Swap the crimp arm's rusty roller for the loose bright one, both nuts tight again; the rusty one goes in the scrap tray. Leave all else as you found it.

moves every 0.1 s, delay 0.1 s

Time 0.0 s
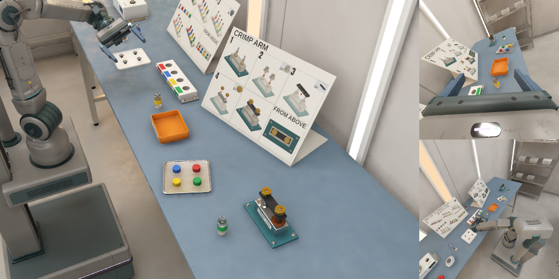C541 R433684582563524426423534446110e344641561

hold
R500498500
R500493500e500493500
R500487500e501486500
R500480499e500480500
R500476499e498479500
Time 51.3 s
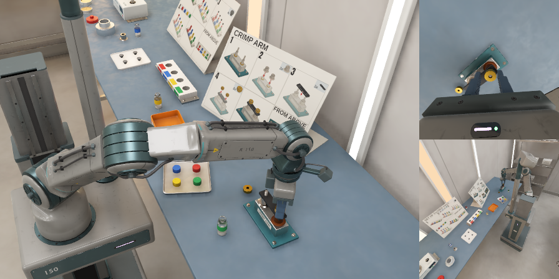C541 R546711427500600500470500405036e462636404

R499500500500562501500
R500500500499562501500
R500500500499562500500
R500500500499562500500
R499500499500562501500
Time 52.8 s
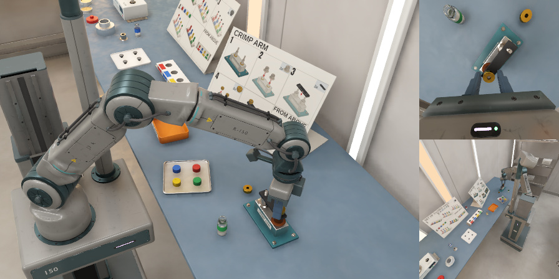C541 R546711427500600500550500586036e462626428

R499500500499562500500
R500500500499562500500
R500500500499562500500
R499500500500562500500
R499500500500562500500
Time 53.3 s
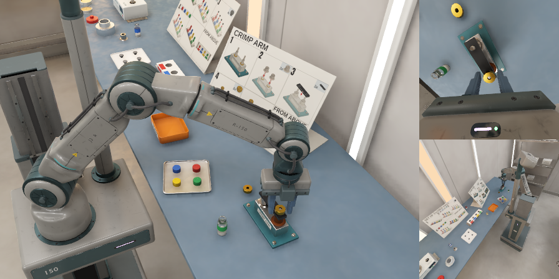C541 R546711427500600500600500492036e462626436

R500500500499561501500
R500500500499561501500
R500500499499562500500
R500500499499558500500
R500499500499537500500
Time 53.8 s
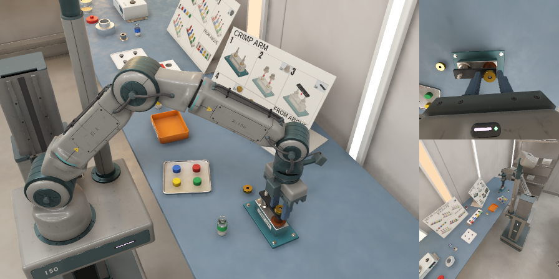C541 R545711427500600500526500403036e464627445

R500500500500514500464
hold
R500500500500500500500
hold
hold
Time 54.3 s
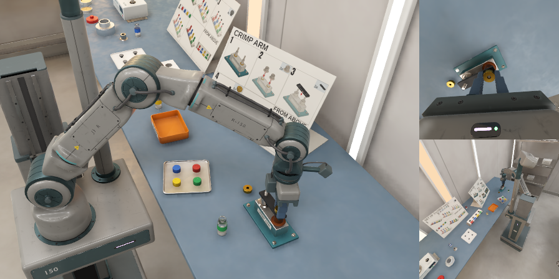C541 R546711427500600500504500400024e464627445

hold
R499500500500475500500
R499500500501450500500
R499499500501438500500
R499499501501438500500
R499499501501438500500
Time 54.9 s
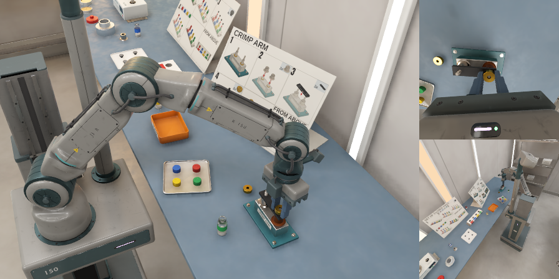C541 R546711427500600499566499425024e463626442

R499499501502438500500
R499499501502438500500
R499499501502438500500
R499499501501438500500
R499499501501438500500
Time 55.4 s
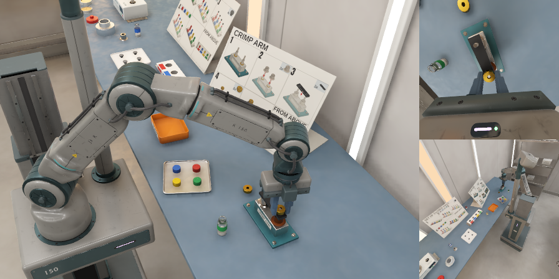C541 R546711426501600499596500527024e462626434

R499499501501438501500
R499499501501438501500
R498498501501438500500
R498498501501438500500
R498498501501438500500
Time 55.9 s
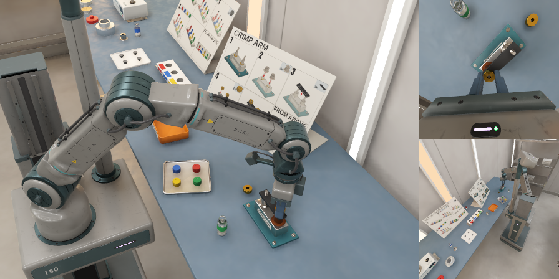C541 R546711426501600499518501598024e461626427

R498498501501438500500
R498498501501438501500
R498498501501438501500
R498498501501438500500
R499497501501438500500
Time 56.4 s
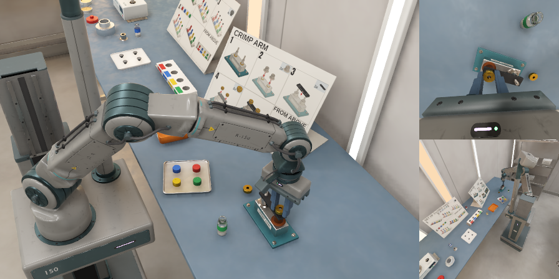C541 R546711426501600499413501549024e461628417

R499497501501438500500
R499497500501438500500
R499497500501438500500
R499497500501438500500
R499497500501438500500
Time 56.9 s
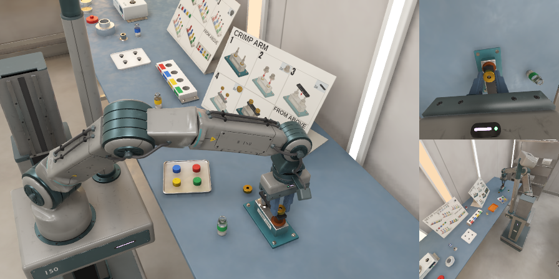C541 R546711426500600499412500453024e461631411

R499496500501438500500
R500496501501438500500
R500496501501442500500
R500496501501463500500
R500496501501486500500
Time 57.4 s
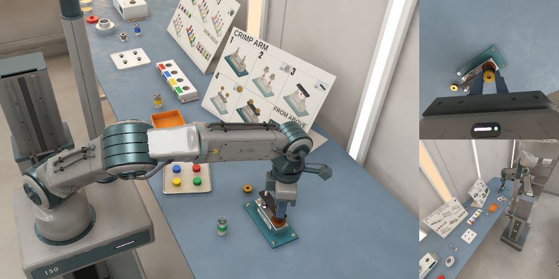C541 R545711426500600499499499400024e462636402

hold
hold
R500496501501500500512
hold
hold
hold
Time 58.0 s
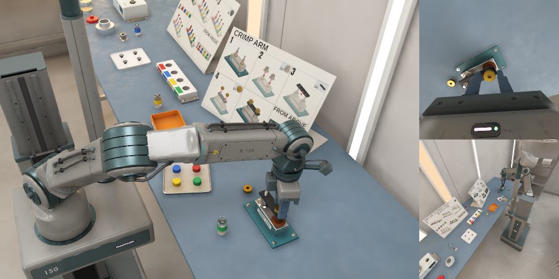C541 R546710426500600500504500400036e462637401

R499501500500505500500
R499501500500525500500
R499501500499547500500
R500500500499559501500
R500500500500562501500
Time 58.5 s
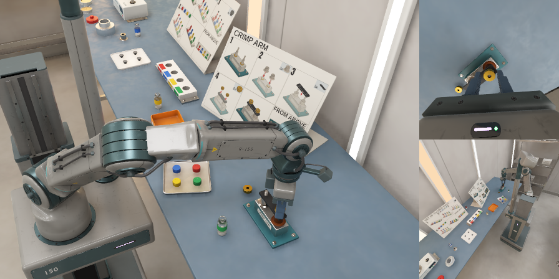C541 R545711426500600500470500405036e462635404

R500500500500563500500e499492512
R499500500499562500500
R499500500499562501500
R500500500500562500500
R500500500500562500500
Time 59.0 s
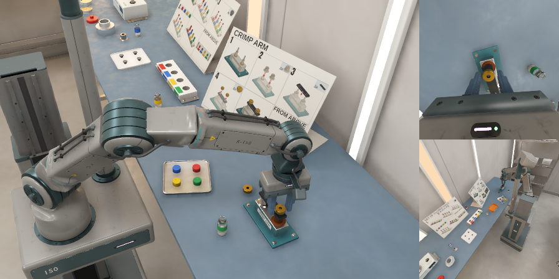C541 R545711427500600500401500486036e461630412

R499500500499562501500
R500500500499562501500
R500500500499562500500
R500500499500561500500
R500500500500561500500
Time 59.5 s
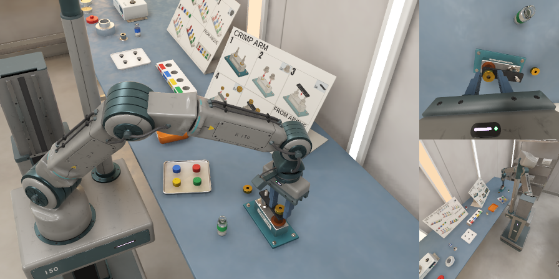C541 R545711427500600500444500583036e461627420

R500500500499562501500
R499500500499562501500
R500500500499562500500
R500500499499562500500
R500500500500562500500
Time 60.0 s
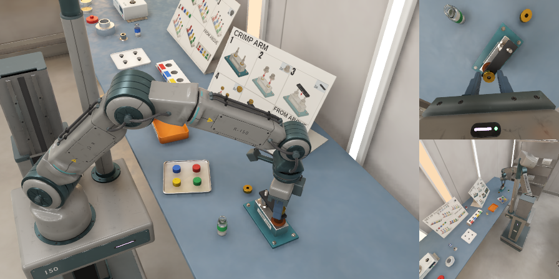C541 R546711427500600500550500586036e462626428

R500500500500562500500
R499500500499562501500
R499500500499562501500
R500501500499562500500
R500500499499562500500
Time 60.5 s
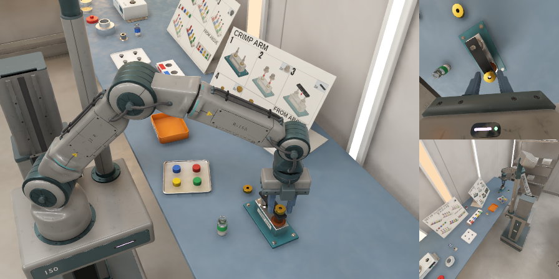C541 R545710427500600500600500492036e462626435

R500500499499561500500
R500500500499561500500
R499500500499562500500
R499500500500558500500
R500500499500537500500
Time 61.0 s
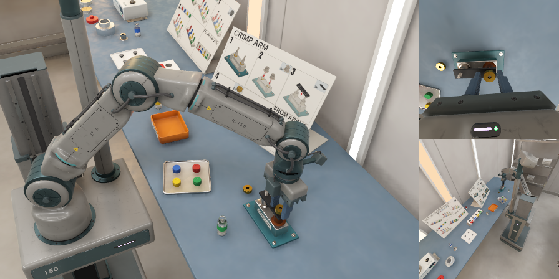C541 R546711427500600500536500407036e463626443

R500500499500514500464
hold
R500499501500500500500
hold
hold
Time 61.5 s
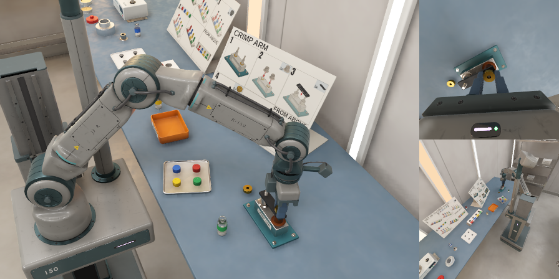C541 R546711427500600500504500400024e464627445

R500499500
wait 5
R500498500
hold
hold
R500498500500475500500
R500498500500450500500
R500498500501439500500
R500498501501438499500
R500498501501438499500
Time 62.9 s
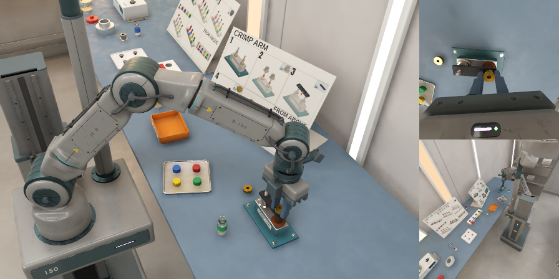C541 R546711426500600499566500425024e463626441

R500498501501438500500
R500498501501438500500
R499498501502438500500
R499498501502438500500
R499497501501438500500
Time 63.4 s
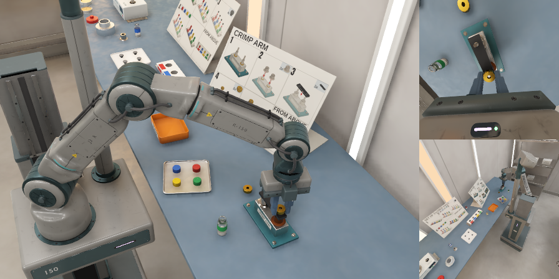C541 R546711426501600499596500526024e462625434

R499497501501438500500
R499497501501438501500
R499497501501438500500
R498497501501438500500
R498497501501438500500
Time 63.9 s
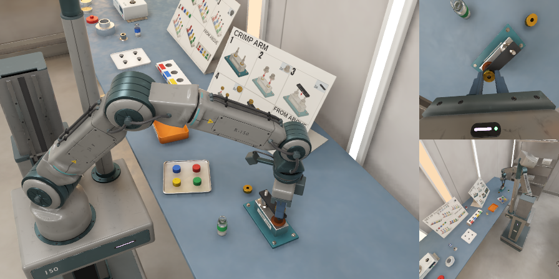C541 R546711426501600499518501598024e461626426

R498497501501438500500
R498497501501438500500
R499496500501438500500
R499496500501438500500
R499496500501438500500
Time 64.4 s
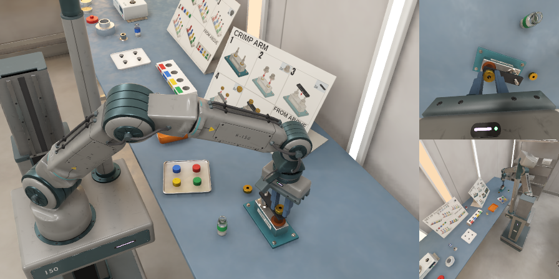C541 R546711426500600499419501559024e461628418

R499496500501438500500
R499496500501438500500
R499496500501438500500
R500495500501438500500
R500495500501438500500
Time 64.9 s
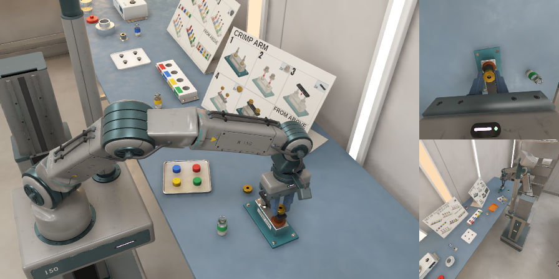C541 R546711426500600499412500453024e461631410

R500495500501438499500
R500495500501438499500
R500495500501442499500
R501495500501463499500
R501495500501486499500
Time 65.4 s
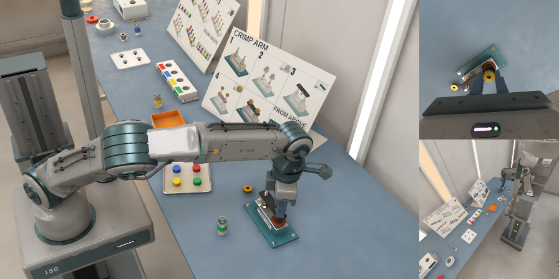C541 R545711426500600500499500400024e462636402

hold
hold
R501495501500500499512
hold
hold
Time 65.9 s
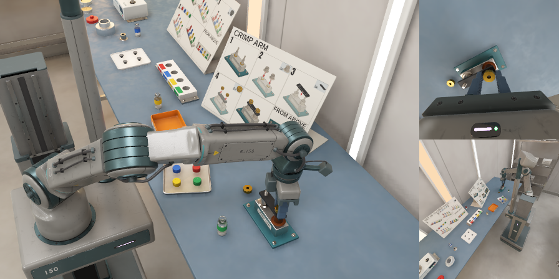C541 R546710426500600499504499400036e462637401

R499501500
R499501500500505501500
R499501500500525501500
R499501500500548500500
R499501500500560500500
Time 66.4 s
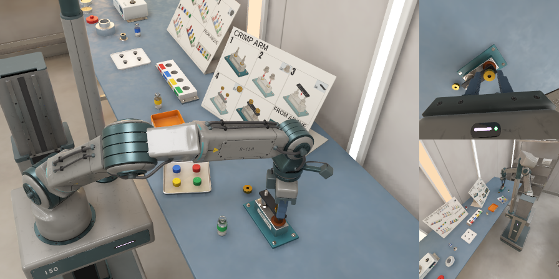C541 R546710426500600500481500402036e462636402

R500500500500562500500
R500500500500562501500
R500500500499562501500
R499500500499562501500
R500500500499561500500
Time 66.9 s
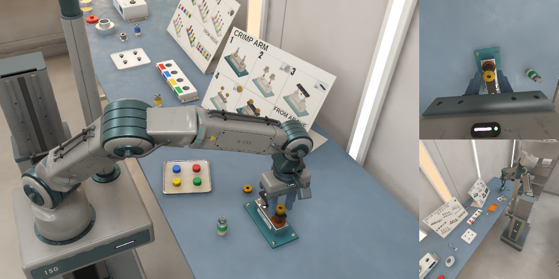C541 R546710426500600500403500475036e461631411

R500500500500561500500
R500500500500562500500
R500500500499562501500
R499500500499562501500
R499500500500562500500
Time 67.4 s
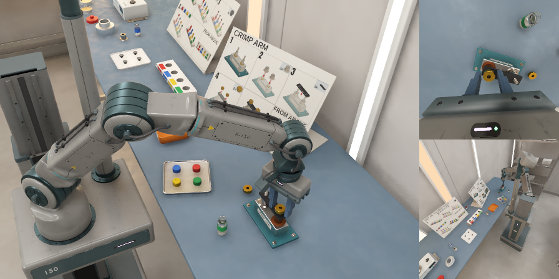C541 R546710427500600500435500576036e461628419

R499500500500562500500
R500500500499562501500
R501500500499562501500
R500500500499562500500
R499500500500562500500
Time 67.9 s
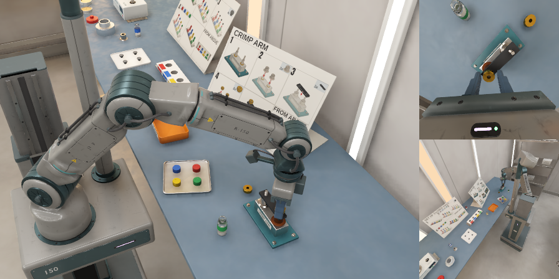C541 R546710427500600500541500591036e462626427

R499500500500562500500
R500500500499562500500
R500500500499561501500
R500500500500561500500
R500500500500562500500
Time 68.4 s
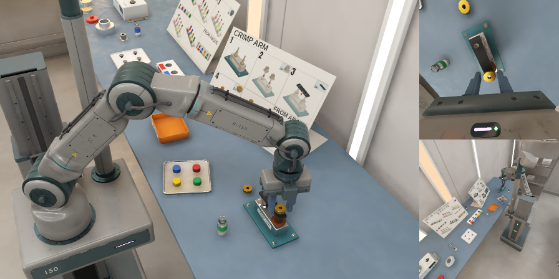C541 R546710427500600500600500504036e462626435

R499500500499562500500
R500500500499562501500
R500500500499562501500
R500500500499562500500
R500500500499558500500
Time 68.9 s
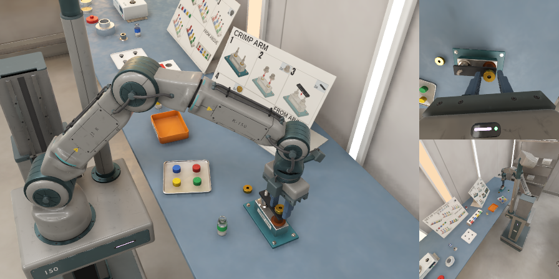C541 R546710427500600500546500411036e463626442

R500500500500537500500
R500500499500514500464
hold
hold
hold
hold
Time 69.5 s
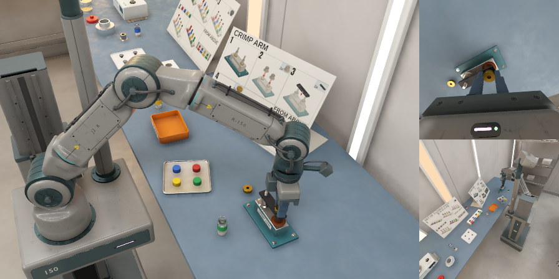C541 R546710427500600500504500400024e464627445

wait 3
R499500500
hold
hold
R499500500500476500500
R499500500500453500500
R499500500501442500500
R499500500501441500500
R499500500501440500500
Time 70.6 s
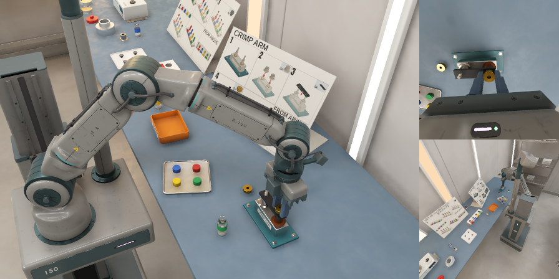C541 R546710427500600500554500416024e463626442

R499499500501440500500
R499499500502441500500
R499499500502441500500
R499499500501441500500
R499499500501441500500
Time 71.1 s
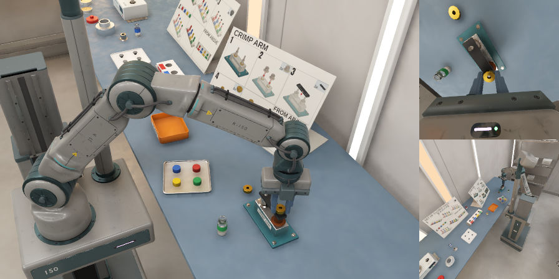C541 R546710427500600500600500508024e462625435

R499499500501441500500
R499499500501441500500
R499499500501441500500
R499499500501441500500
R499499500501441500500
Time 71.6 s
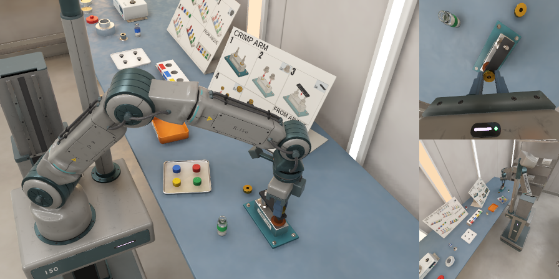C541 R546710426500600499541500591024e461626428

R499498500501441500500
R499498500501441500500
R499498500501441500500
R499498500501441500500
R499498500501441500500
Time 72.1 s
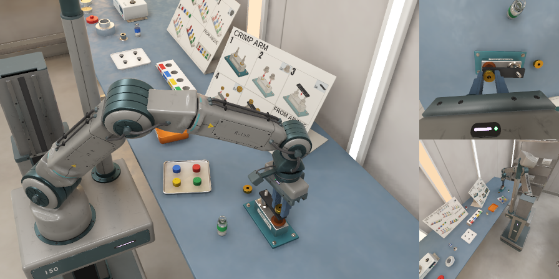C541 R546710426500600499440501580024e461627420

R499498500501441500500
R499498500501441500500
R499497500501441500500
R499497500501441500500
R499497500501441500500
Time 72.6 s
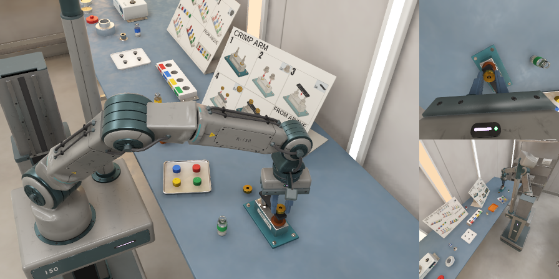C541 R546710426500600499401500486024e461630412

R499497500501441500500
R499497500501441500500
R499497500501441500500
R499496500501441500500
R499496500501445500500
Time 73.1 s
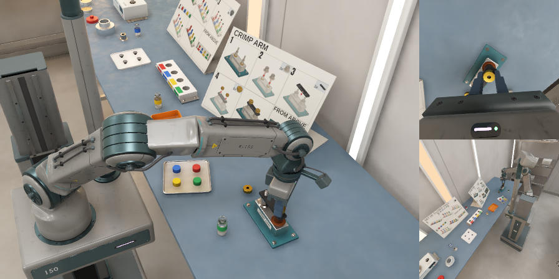C541 R546711426500600499465499406024e462634405

R499494500501464500500
R499492500
hold
R500499500500500500500
hold
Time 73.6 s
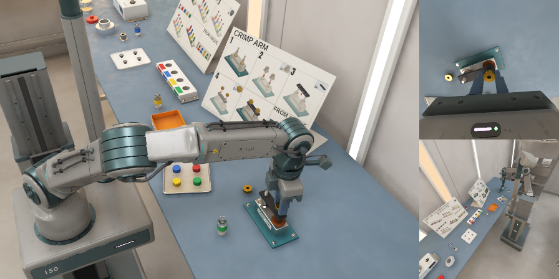C541 R545709426500600500517500401024e462637401

hold
R500494500
R503489500500501500500
R521489501500507500500
R541495501500513500500
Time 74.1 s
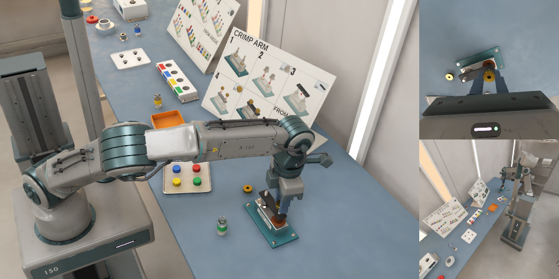C541 R547705426500600500516500401024e464638403

R549504502500516500500
R543512502500517500500
R528524501499518500500
R516538500499518500500
R506547499499517499500e508518494
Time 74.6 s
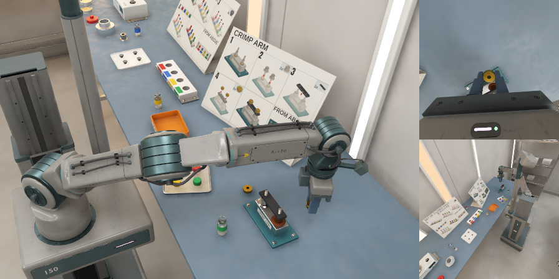C541 R566710427499600500489500401024e479652412

R502549500500515499500e505516491
R500537500500510500500
R499521500
R499508500
hold
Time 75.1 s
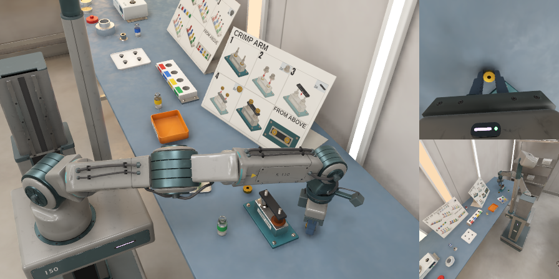C541 R568730427500600499468499405024e482659410

hold
R500500500501500500520
hold
hold
hold
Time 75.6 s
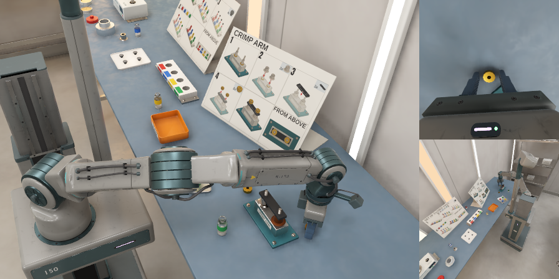C541 R568731427500600500468500405044e482659410

R500498500
R500492500
R499483500499501499500
R498469500496506498500
R496456499493512497500
R495451500492515495500
